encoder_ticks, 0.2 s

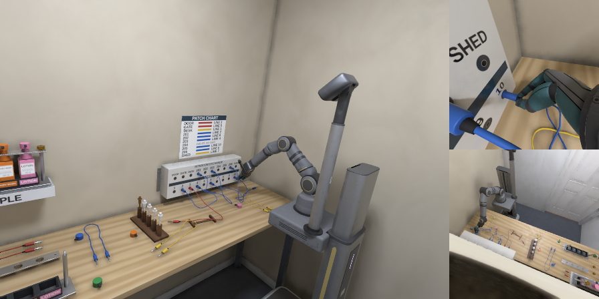R joints 3 44 7 95 93 -31 8, 630 -56 102, 70 17 -69, -2 -97 -26, 0, tips 10 31 104, 14 44 106, 6 38 53. Torso joints 578. Base. Camera -503 1244 777, 68 -68 -26, -68 -73 11
2085,2554,2126,3132,3103,1692,2134,0,10,31,104,14,44,106,6,38,53,578,0,0,2048

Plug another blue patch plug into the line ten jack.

2080,2542,2119,3154,3077,1698,2165,0,14,35,101,15,40,103,6,38,56,578,0,0,2048
